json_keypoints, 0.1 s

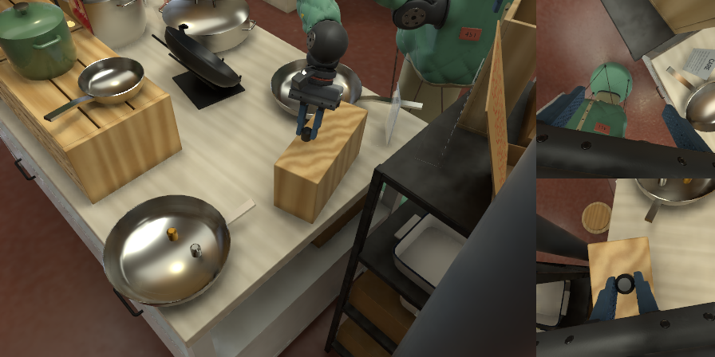R 739 -622 234, 39 -17 -91, -41 -91 -1, 25. L 437 -85 385, 0 0 -100, 0 -100 0, 110. Camera 1481 -692 950, -64 -2 -77, -2 100 -1
{"right": {"points": [692.4, -601.5, 342.8, 748.0, -601.1, 234.1, 729.9, -641.9, 233.9]}, "left": {"points": [437.0, -85.4, 505.4, 436.8, -150.2, 385.3, 436.7, -20.2, 385.5]}}

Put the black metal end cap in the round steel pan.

{"right": {"points": [693.2, -601.8, 348.2, 743.6, -612.7, 239.4, 735.5, -630.9, 239.3]}, "left": {"points": [437.1, -85.5, 505.2, 437.0, -150.4, 385.1, 436.9, -20.4, 385.2]}}
